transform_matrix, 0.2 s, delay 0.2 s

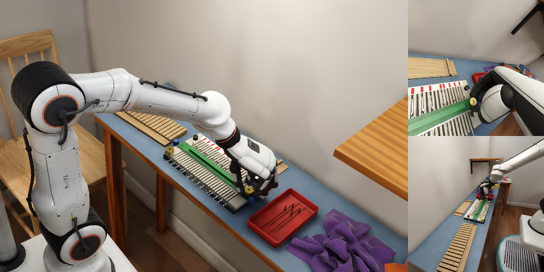R 538 -84 51, 0 0 -100, 74 -67 0, 21, tips 16 45 176, 35 87 178, 8 87 178, -14 59 80, -31 60 72. Base. Camera -181 -648 936, 53 57 -62, 77 -63 8
matrix: 0.668 0.744 -0.004 0.538 0.744 -0.668 -0.002 -0.084 -0.004 -0.001 -1.000 0.051; gripper: 0.021; thumb: 0.016 0.045 0.176; index: 0.035 0.087 0.178; middle: 0.008 0.087 0.178; ring: -0.014 0.059 0.080; little: -0.031 0.060 0.072
base: 0.000 0.000 0.000

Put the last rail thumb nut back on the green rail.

matrix: 0.669 0.744 -0.004 0.538 0.744 -0.669 -0.002 -0.084 -0.004 -0.002 -1.000 0.066; gripper: 0.031; thumb: 0.021 0.040 0.176; index: 0.034 0.093 0.178; middle: 0.009 0.092 0.178; ring: -0.014 0.057 0.088; little: -0.030 0.055 0.080
base: 0.000 0.000 0.001
